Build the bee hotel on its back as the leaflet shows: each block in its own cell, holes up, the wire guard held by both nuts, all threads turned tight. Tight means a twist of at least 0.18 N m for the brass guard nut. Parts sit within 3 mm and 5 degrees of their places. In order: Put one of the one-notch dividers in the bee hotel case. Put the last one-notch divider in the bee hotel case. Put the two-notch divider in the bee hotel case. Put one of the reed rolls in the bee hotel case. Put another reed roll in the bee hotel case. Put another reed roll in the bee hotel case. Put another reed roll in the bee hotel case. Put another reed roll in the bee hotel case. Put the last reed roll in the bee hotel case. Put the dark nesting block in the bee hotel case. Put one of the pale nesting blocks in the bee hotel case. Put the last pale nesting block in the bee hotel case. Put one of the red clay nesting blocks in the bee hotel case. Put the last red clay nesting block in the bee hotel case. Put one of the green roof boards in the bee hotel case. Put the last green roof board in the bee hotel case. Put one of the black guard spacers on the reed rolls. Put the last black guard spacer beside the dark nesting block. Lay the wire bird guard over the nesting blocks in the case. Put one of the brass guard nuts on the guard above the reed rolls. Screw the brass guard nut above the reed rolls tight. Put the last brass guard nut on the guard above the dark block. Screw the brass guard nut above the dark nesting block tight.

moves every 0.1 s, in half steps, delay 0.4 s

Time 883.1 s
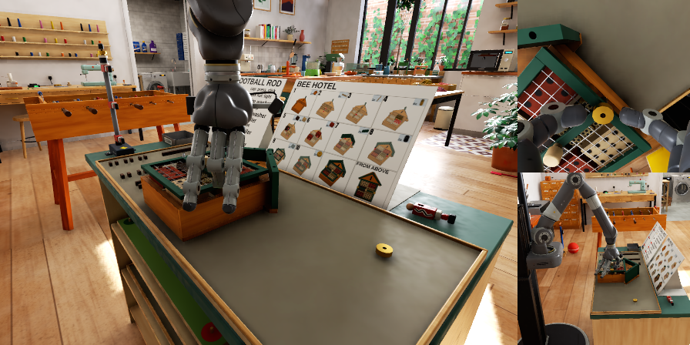C522 R487552372500600501489501401038t500468657i530621661m500529660r470622659e446399339

hold
hold
R502490498500496500500t500499500m500501500
R506482497500490500500e503490483
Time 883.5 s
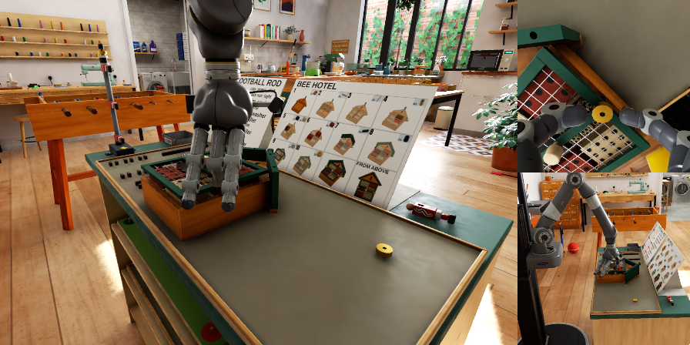C522 R487552372500600501489501401038t500468657i530625657m500529660r470625657e446399338

R517480493500480500500e513490480
R529482489500472500500e519494481
R534488486498468500500e523498482
R536492486500466500500e526500484
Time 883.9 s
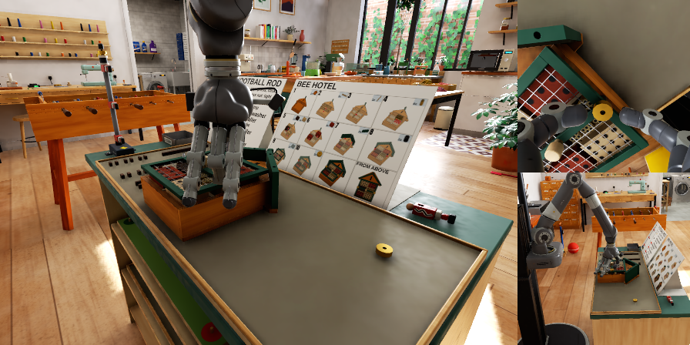C522 R487550372500600501491501400038t500468657i530625657m500529660r470625657e446398338

R536494486500464500500e526502484
R534496486500464500500
R532498487500466500500
R532498487500466500500
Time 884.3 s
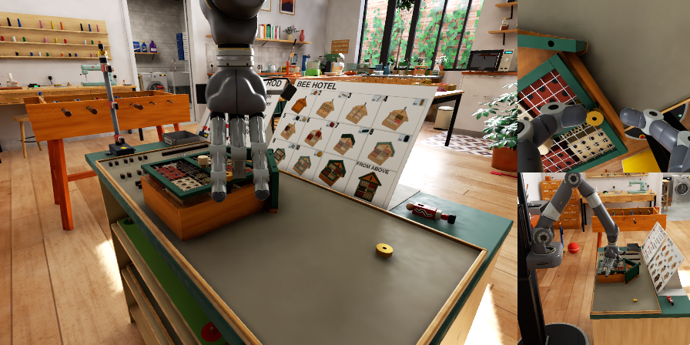C522 R492547370500600500510500400039t500467657i530625657m500530660r470625657e449396333

R533498489500466500500
R533498489500466500500
R530500487500466500500
R529500489500466500500
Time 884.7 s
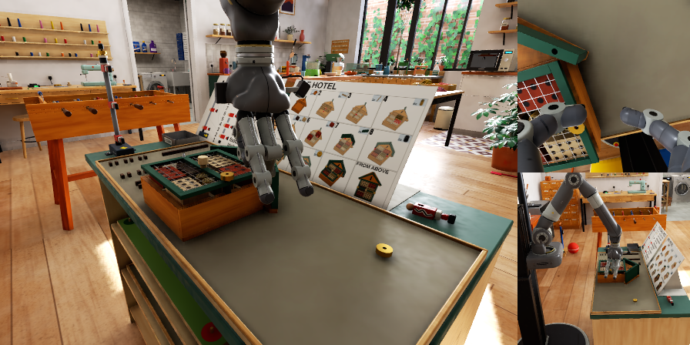C522 R501546367500600500540500408039t500467657i530625657m500530660r470625657e455397330

R531500489500464500500
R529500489500464500500
R528500487500466500500
R528500487500466500500
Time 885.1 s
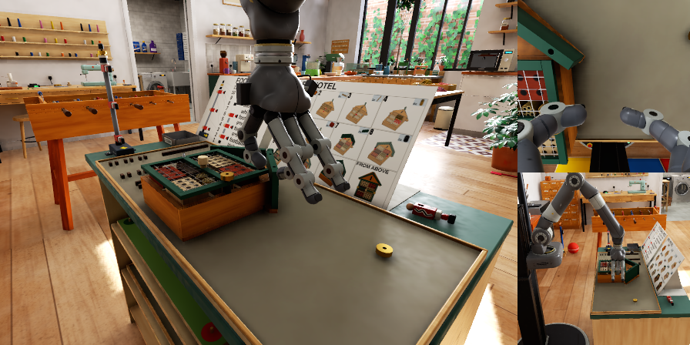C522 R508546364500600500563500423039t500467657i530625657m500530660r470625657e461398327

R529500489500466500500
R529498489500466500500
R529498489500466500500
R527500490500466500500
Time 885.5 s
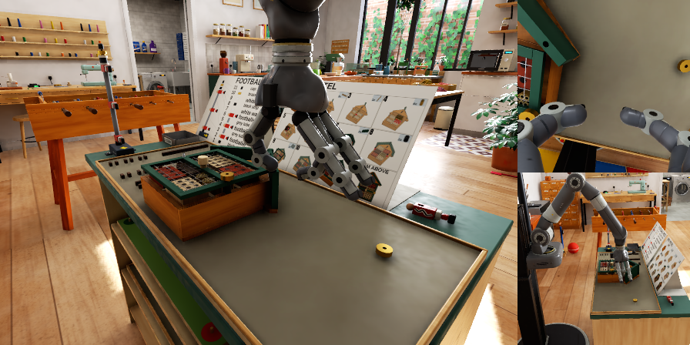C522 R515546362500600500582500443039t500467657i530625657m500530660r470625657e466399324

R529502489500466500500
R527500490500466500500
R526500488500466500500
R527500490500466500500
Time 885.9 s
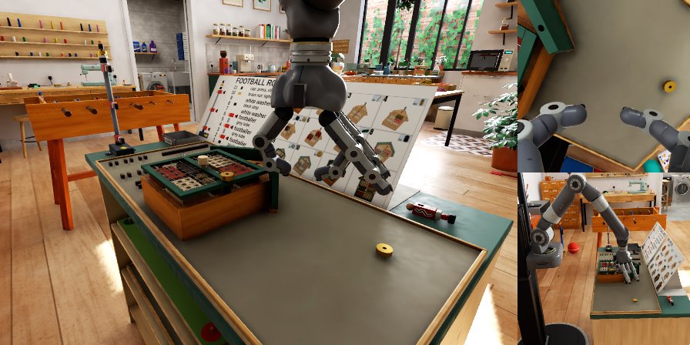C522 R520545360500600500594500465039t500467657i530625657m500530660r470625657e470400321

R529500489500466500500
R529500489500466500500
R528500487500464500500
R529500489502464500500
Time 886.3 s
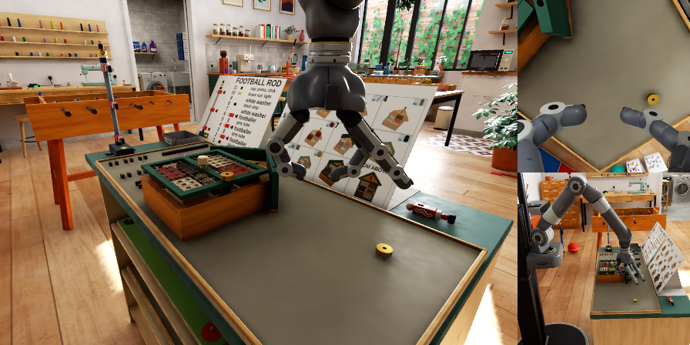C522 R527546357500600500600500495039t500467657i530625657m500530660r470625657e475402318

R529500489502466500500
R527502490500466498500
R529504489500466498500
R529506489500466500500
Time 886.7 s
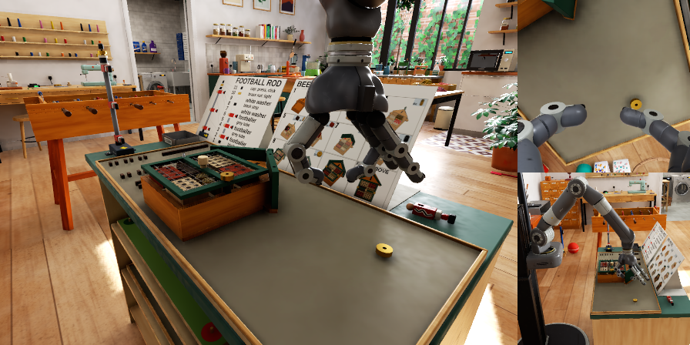C522 R533546355500600500597500523039t500467657i530625657m500530660r470625657e480404314

R529508489500466500500e525516480
R528508487500466500500e525516480
R527512490500466500500e524518484
R525516490500466500500
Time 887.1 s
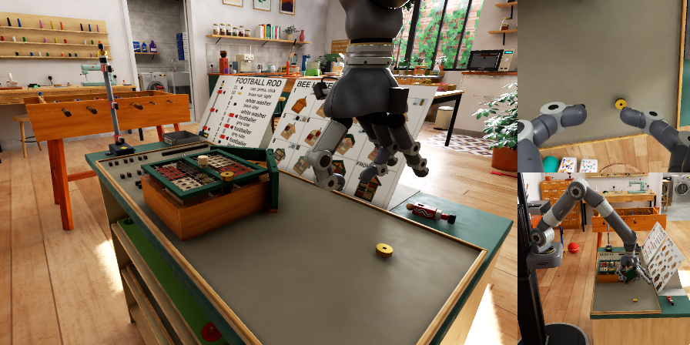C522 R540546352500600500588500548039t500467657i530625657m500530660r470625657e484406311

R527518490500466500500
R525522490500464498500
R521526493500466498500
R517526493500468500500
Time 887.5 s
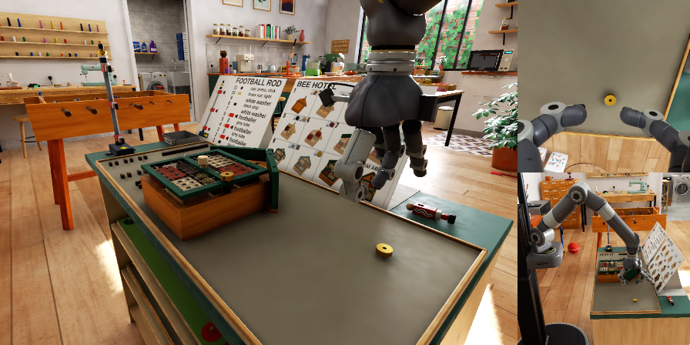C522 R546549350500600500572500570039t500467657i530625657m500530660r470625657e490410307

R512518496500480500500
hold
hold
hold
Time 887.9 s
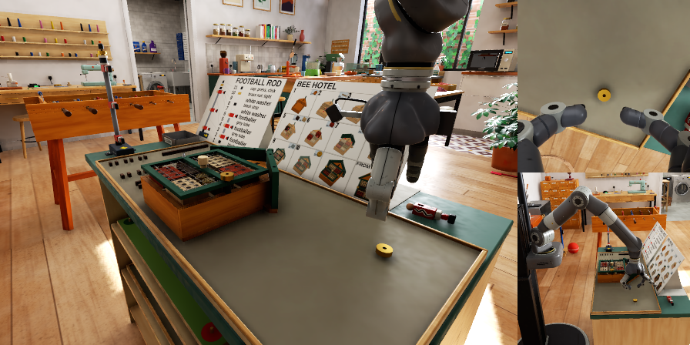C522 R551553348500600500553500585039t500467657i530625657m500530660r470625657e495416304

R506516497500486500500
R509532494500470500500
R510538496500466500500
R506536497502470500500
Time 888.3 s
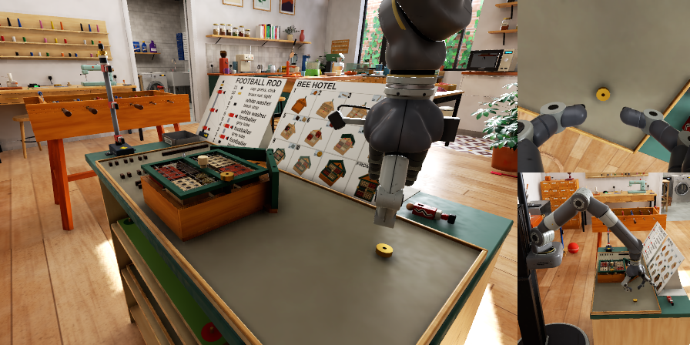C522 R552556348500600500545500589039t500467657i530625657m500530660r470625657e497418304

R502530500502476500500
R502520500500484500500
R502510500500492498500
R500502500
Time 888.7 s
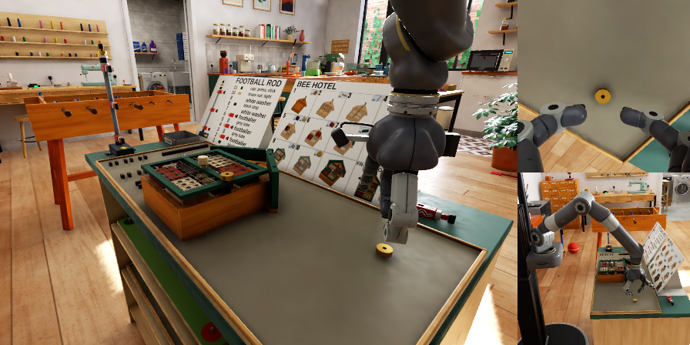C522 R554562347500600500525500597039t500467657i530625657m500530660r470625657e500422303

hold
hold
R500510500t500503500m500497500
R500520500i500498502r500499501
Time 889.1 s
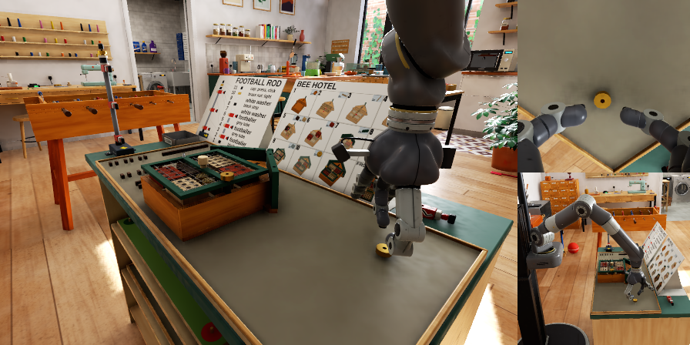C522 R554566347500600500515500599039t500467657i530625657m500530660r470625657e502426302

R500530500i500499500r500500499
R500534500i500499501r500499500
R498530500t500499500i500500499r500501499
R500522500t500500501i500504496r500503497
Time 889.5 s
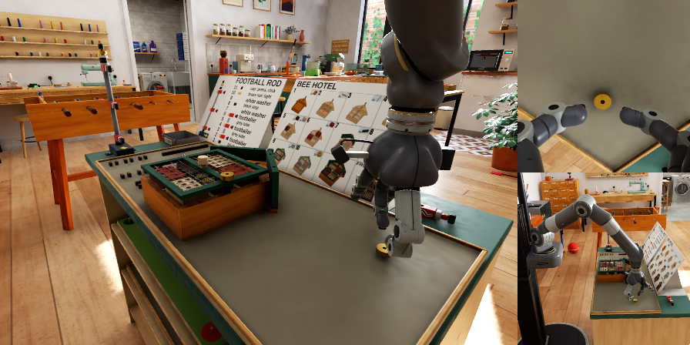C522 R554568347500600500515500599037t500468657i530625657m500529660r470625657e503426302

R500512500500500500500i500504496r500503497
R500504500t500501500r500505496
Rr500504496
Rt500505500i500503497m500496501
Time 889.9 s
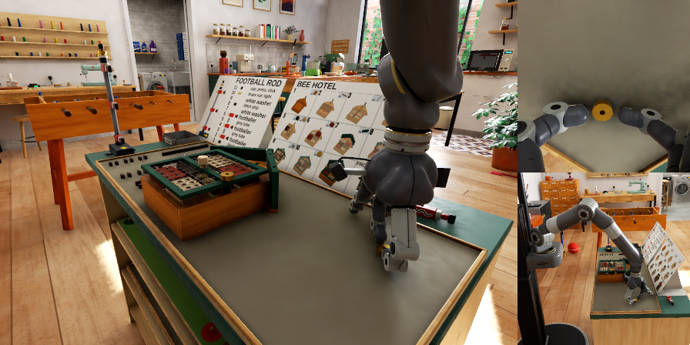C522 R554574347500600500515500599034t500470658i530621660m500527660r470620661e505430304

hold
Rm500495500
Rt500503500m500495500
Rt500503500m500495500
Rt500503500m500495500
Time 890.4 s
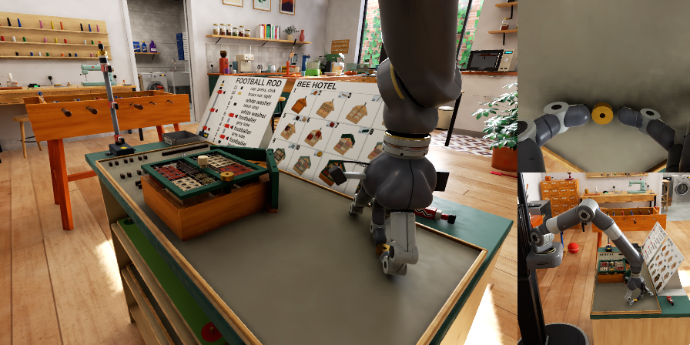C522 R554575347500600500515500599030t500472658i530621660m500526660r470621661e505431304

Rt500499500m500499500
Rt500500499i500503497m500497498r500503497
Rt500501498i500499501m500496497r500499501
R500494498i500495504m500496498r500496503
R500486498t500503499i500494505m500495499r500494505
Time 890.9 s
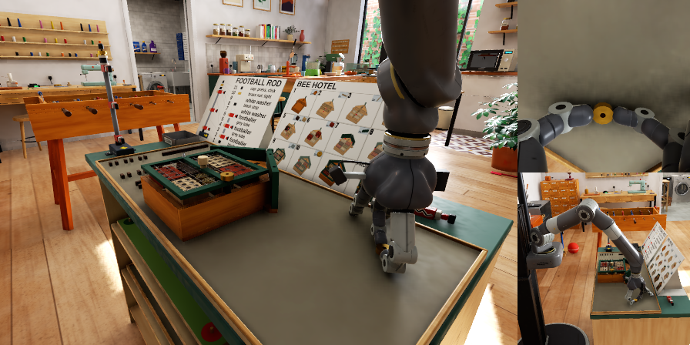C522 R554575347500600500515500599021t500476658i530621661m500520660r470620661e505431304

R500480500i500494505m500496499r500494505
R498480502i500495504r500494504
R500480502t500503499m500495498r500497502
R500482500r500497502
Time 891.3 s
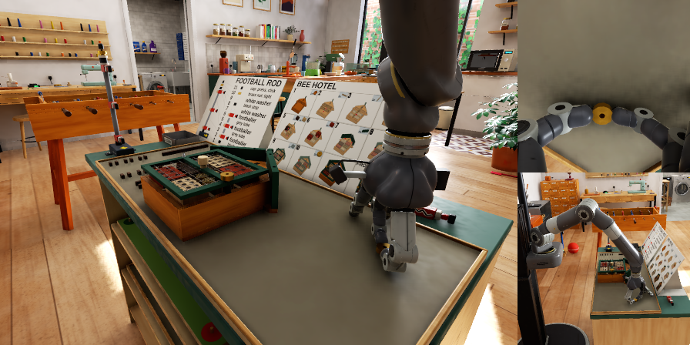C522 R554574347500600500515500599021t500475657i530617663m500519659r470617663e505431304

R500488500r500495503
hold
hold
Rr500496502
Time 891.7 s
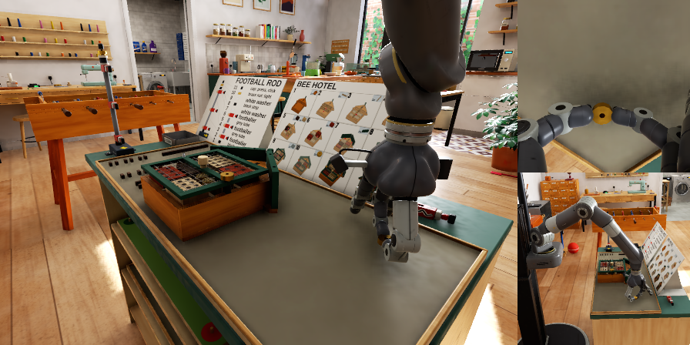C522 R554570347500600500515500599020t500475657i530612668m500519660r470611668e504428303

R500498500
R500482500500496500500i500499500r500496502
R498462500500490500500r500496502
R493436505500480500500
R483416509500472500500
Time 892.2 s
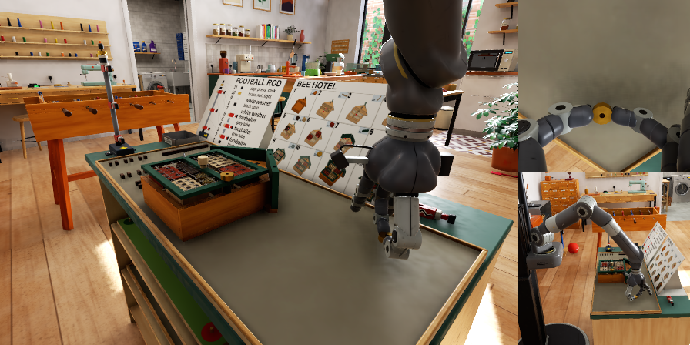C522 R554569347500600500515500599020t500475657i530611668m500519660r470606671e503427303

R469412519498468500500e465448481
R456422527498464502500e464452488
R445442537498464502500e465460499
R434460543500464502500
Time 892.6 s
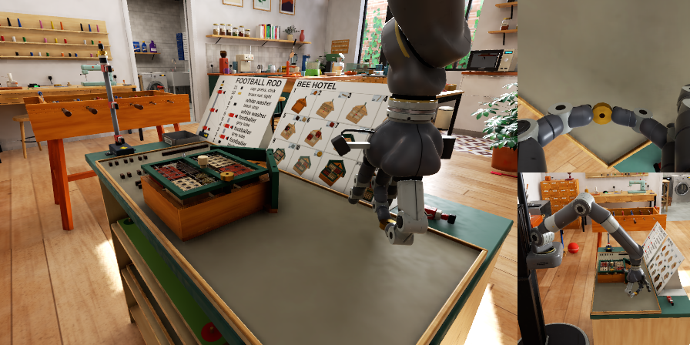C522 R554561348500600500507500600020t500475657i530605672m500519660r470601673e500422301

R428480546500464502500
R428492546498464500500
R428498546498464500500
R428500546500464502500
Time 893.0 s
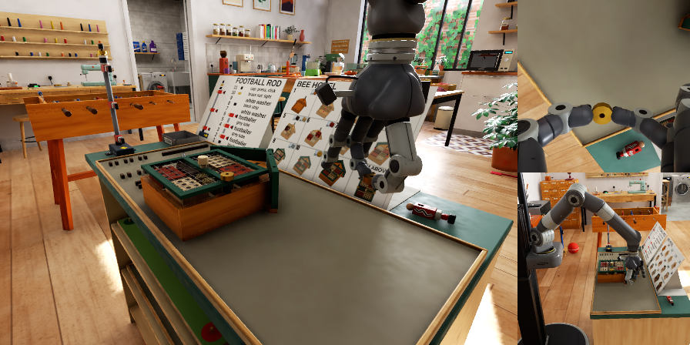C522 R544544353501600500480500598020t500475657i530605672m500519660r470601674e492411298

R432500543500464502500
R434500543500464500500
R432500543500464500500
R432500543500464500500
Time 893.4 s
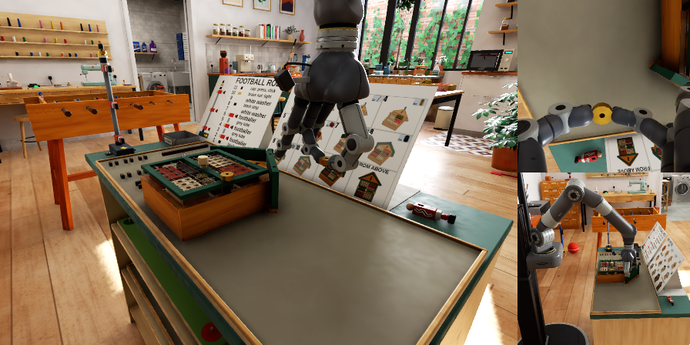C522 R528541363500600499453501588020t500475657i530605672m500519660r470601674e487406302

R432500543500464502500
R432498543500464502500
R430498543500464500500
R430500543500464500500
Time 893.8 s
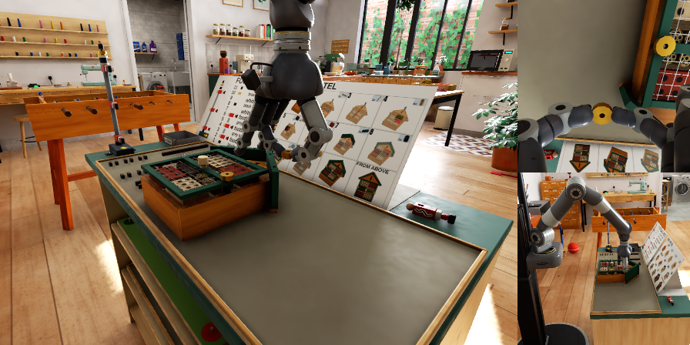C522 R513541373501600499430501572020t500475657i530605672m500519660r470601674e483405307

R430500545500464500500e494506527
R428500546500464500500e494508529
R424500546500464500500
R423500549502464500500
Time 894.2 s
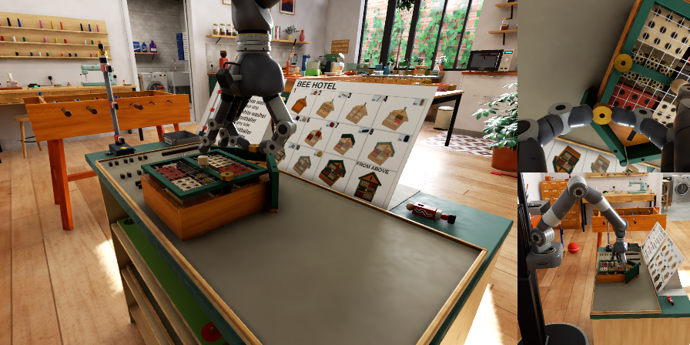C522 R499541381500600499415500552020t500475657i530605672m500519660r470601674e481404313

R419502553502464502500
R419506553500464502500
R421516551500466500500
R426524546500470500500
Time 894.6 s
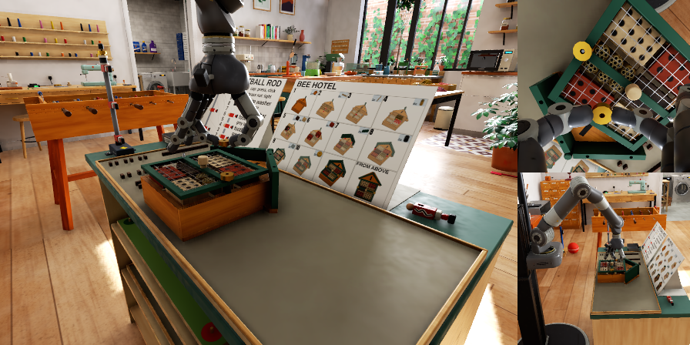C522 R481541393501600499403501523020t500475657i530605672m500519660r470601674e478406320

R452532530500480500500
R481532511502490500500
R496520501
hold
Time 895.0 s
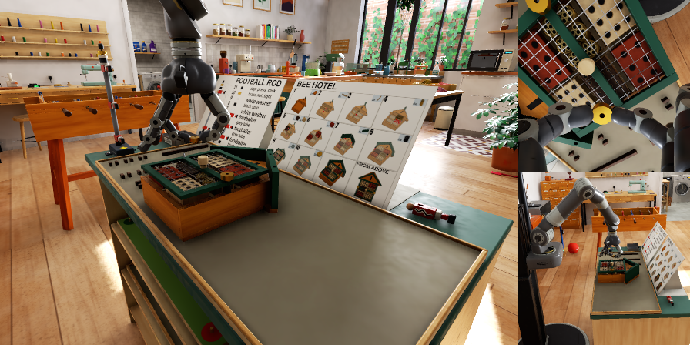C522 R463543404501600500400501495020t500475657i530605672m500519660r470601674e475409331

R500500500
hold
hold
R500502500
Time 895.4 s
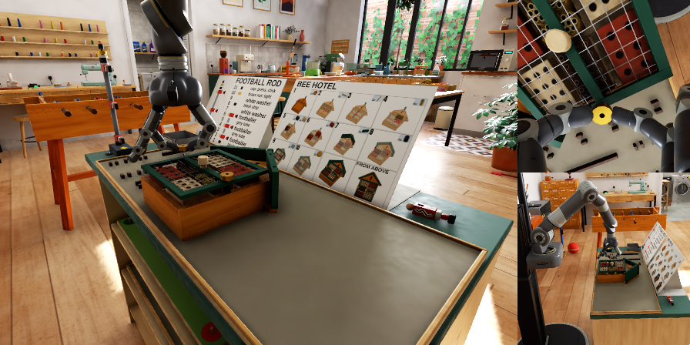C522 R456549408501600500401501485020t500475657i530605672m500519660r470601674e474414337

R500504500
R500510500
R500514500
R500510500
hold
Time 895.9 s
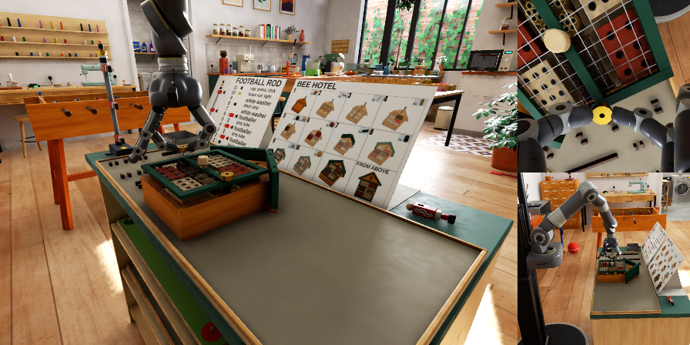C522 R456550408501600500401501485020t500475657i530605672m500519660r470601674e474414337

hold
R500502500498546500500t500505499i500507495m500491496r500501499e460480516
R500500502500592500500t500509497m500486493e439470522
R501500504500606500500i500505496m500485492r500498501
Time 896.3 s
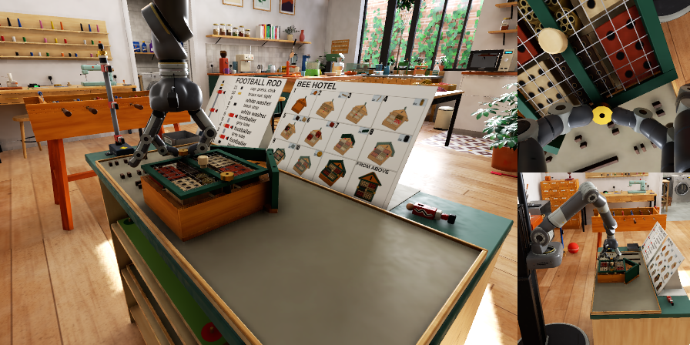C522 R456552408501600500401501485020t500475657i530605672m500518660r470601674e475415338

R502500502500606500500t500510496i500504498r500496502
R504500501500608500500i500503498m500486493r500495503
R502500502500610500500r500496502
R502500500500610500500i500500499
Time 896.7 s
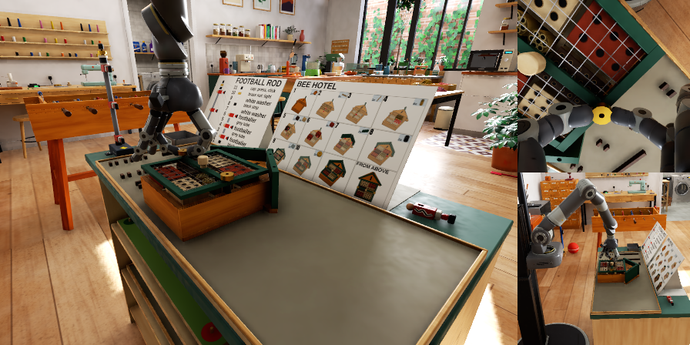C522 R456552409501600500405501530018t500476658i530606672m500517659r470601673e468412341

R502500500500608500500t500508497i500498501m500488494
R502500500500572500500t500503499i500499500m500494498r500501500
R502500500500522500500t500499500i500501500m500501500
R500500500500464500500t500498500m500501500
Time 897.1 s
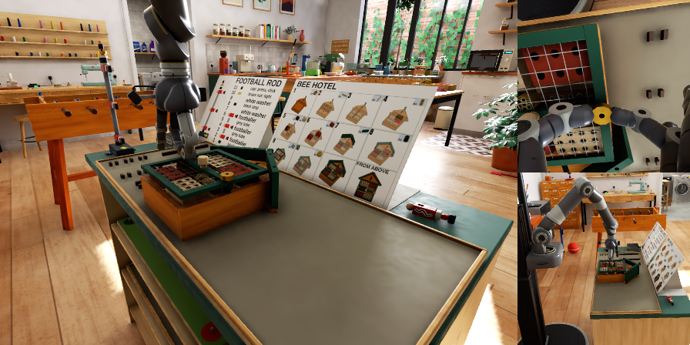C522 R457552409500600499450501587018t500476657i530608670m500517659r470597676e460409343

R498500500500414500500t500497500m500503500
R498500498500392500500
R500502498500388500500m500502499
R498502498500390500500t500499499
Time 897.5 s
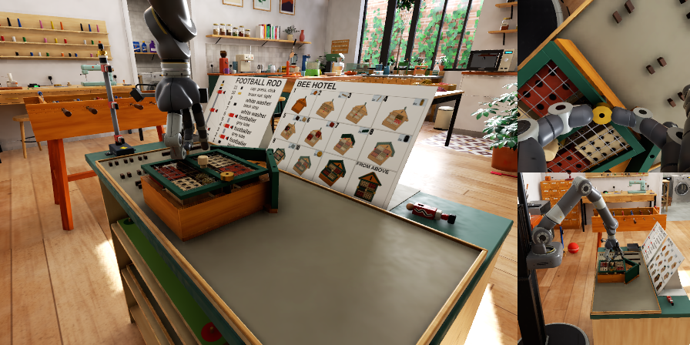C522 R457552409500600499497501600021t500475658i530608670m500519660r470597676e455407345

R498500500500392500500t500501500i500501499r500502499
R500500498500394500500i500506496m500502500r500514492
R502500498500396500500t500502501i500514489m500500501r500522486
R500500498500424500500t500506500i500517486m500496501r500524483
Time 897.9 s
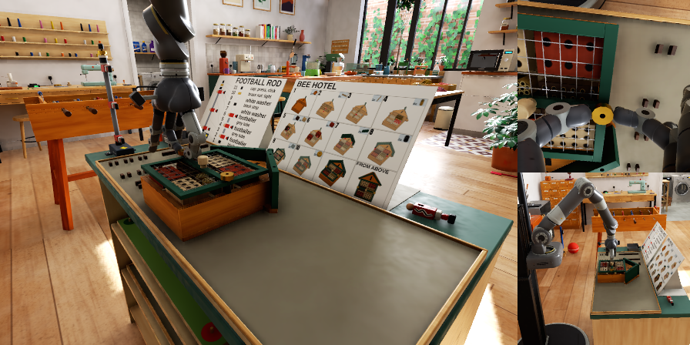C522 R456552408500600500425501566025t500473658i530608670m500521659r470597676e462409343

R500500498500468500500m500496501
R500500500500524500500t500505500m500495500e481490505
R498500502500574500500t500501499m500497498
R498500502500600500500t500504497i500503497m500491495r500495504
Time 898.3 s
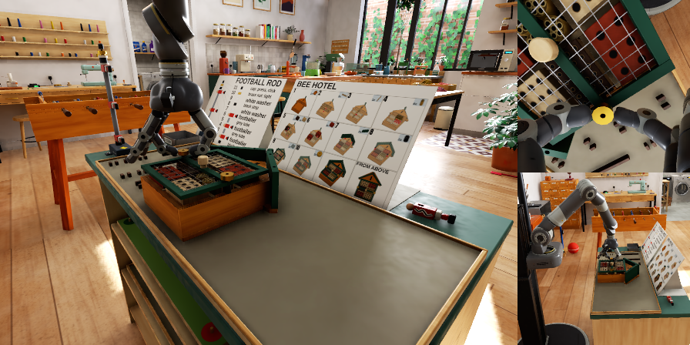C522 R456552408500600500400500492025t500474658i530614666m500522660r470613666e469412340

R500500502500606500500t500508495i500499501m500486492r500493506
R500500500500608500500i500495504m500486493r500492506
R500498500500610500500t500509496i500494504m500485493r500492506
R500498500500610500500i500494504r500492506
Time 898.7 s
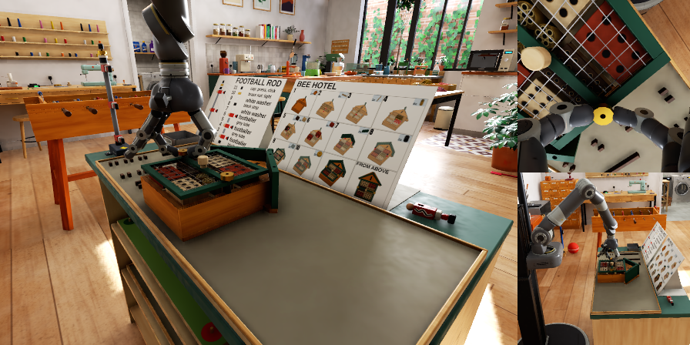C522 R456552408500600500402500521020t500476658i530619662m500520660r470624657e466411341

R500498500502612500500i500494504r500492505
R500498500502590500500t500505498i500499501m500492497r500498501
R500498500500542500500t500501500i500502498m500499500r500504497
R500498500500486500500t500499500i500504498m500501500
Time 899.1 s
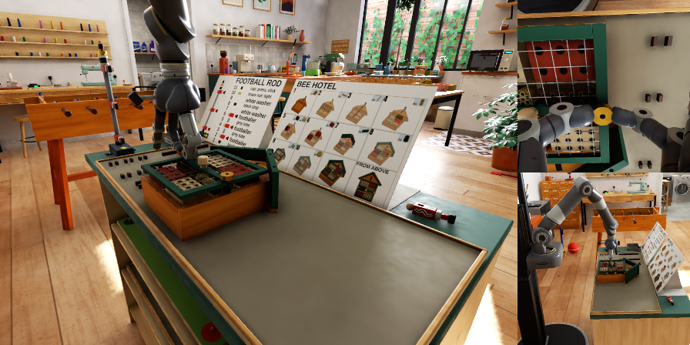C522 R457552408500600500442500582018t500477657i530613666m500518659r470615664e459408344

R498500500500432500500t500497499m500502499
R500500500500398500500t500497499m500502499
R500500500500388500500
R500500500500390500500m500501500
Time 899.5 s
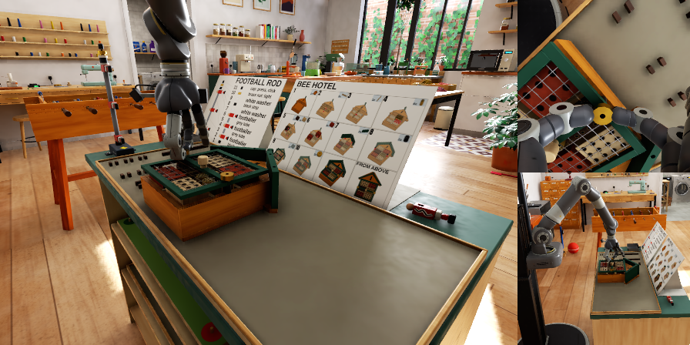C522 R457552409500600500500500600020t500476658i530610668m500519660r470612666e453407345

R500500498500392498500
R500500498500394498500t500501500i500505496m500502500r500505496
R500500498500394500500t500501501i500508494r500507495
R500500498500408500500t500506501i500511491m500496501r500509493
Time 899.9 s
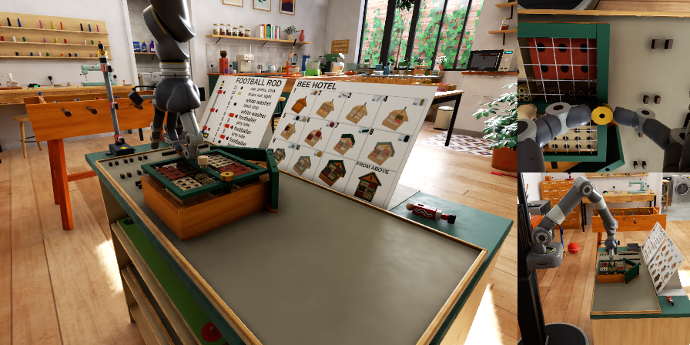C522 R456552409500600500430500572025t500473657i530613667m500521659r470614665e459408343

R502500498500452500500m500496501
R500500500500502500500t500505500m500496500
R498500502500554500500t500500499m500498499
R498502502500592500500t500503498i500499500m500493496r500497503
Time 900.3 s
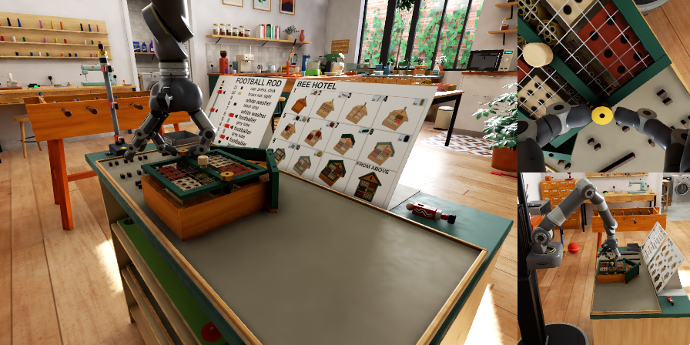C522 R456552408500600501400500498026t500474657i530619662m500523659r470620661e467411341

R498500500500606500500t500507496i500496504m500487493r500493506
R500500500500608500500t500509495i500492506m500485492
R500500500500608500500i500492506m500487493r500492506
R500498500500610500500t500509496i500492506m500486493r500492506
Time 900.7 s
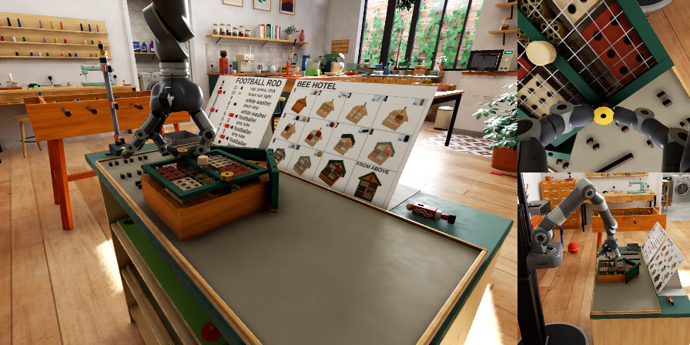C522 R456552408500600501401500513021t500476658i530623659m500520660r470624658e467411341

R500498500500612500500i500492505r500492506
R500498502500604500500t500509496i500492505r500492505
R500498502502562500500r500492505
Ri500493504
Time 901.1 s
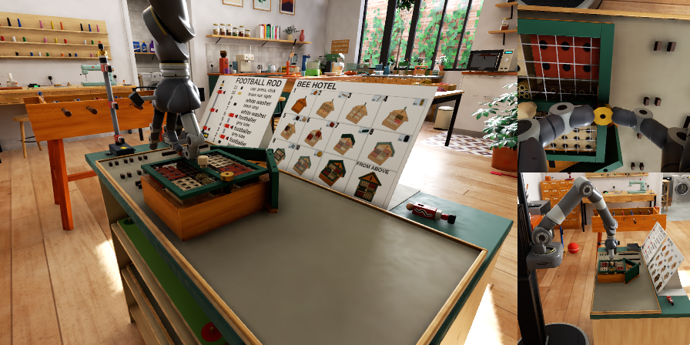C522 R457552408500600500444500583018t500477657i530614666m500519659r470616665e459408344

R500498500500500500500r500494504
hold
Ri500497502r500497502
Ri500497501r500500499
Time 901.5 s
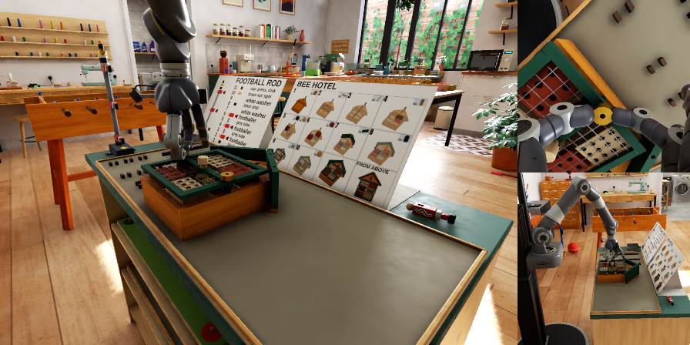C522 R457552409500600500502500600018t500477657i530605671m500518659r470606671e452407346

R500500502500500500500
Rt500505498i500500499m500493497r500501499
R500498500t500501500i500503499m500499500r500500501
R498498500500472500500t500498500m500501500
R498500500500426500500t500497500i500501500m500502500r500499501
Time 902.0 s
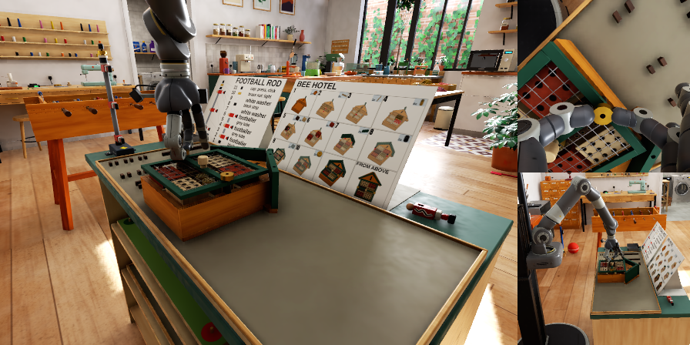C522 R457552408500600500502500600018t500477657i530599675m500519659r470601674e452407346

R500500500500398500500m500503499
R502500500500390500500t500498499
R500500500500390500500
R500500498500392500500t500500499i500505497m500501500r500504497
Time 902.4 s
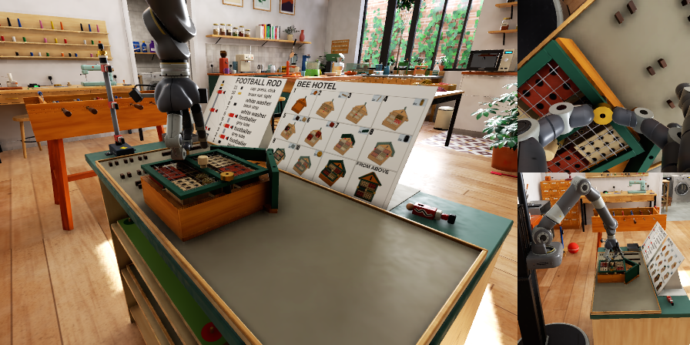C522 R457552409500600500493500600021t500476658i530601674m500520660r470602674e453407345

R500500498500394500500t500501501i500514491m500501501r500511493
R500500498500394500500t500501501i500518488m500501501r500517489
R500500500500412498500t500506501i500520485m500496501r500520485
R500500500500454498500
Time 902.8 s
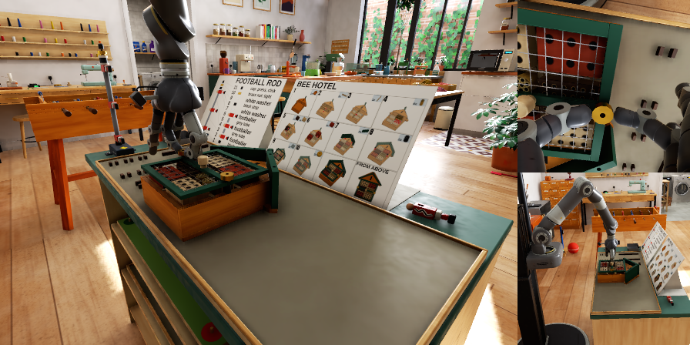C522 R456552409500600500422500562026t500473657i530600674m500522659r470601674e461409343

R498500500500506500500i500507494m500495500
R500500500500560500500t500500499m500498499
R500500500500596500500t500503497i500497503m500493496r500498501
R498500502500606500500t500507496i500493506m500487493r500494505
